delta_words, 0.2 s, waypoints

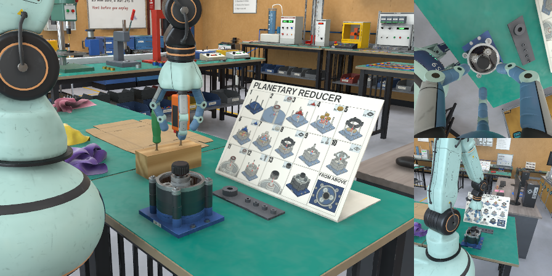R -58 237 920, -3 100 10, 94 6 -34, 56, tips 0 -36 147, 31 18 147, -31 18 146. Base. Camera 452, 0 27 96, 100 0 0

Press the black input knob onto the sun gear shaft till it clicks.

done
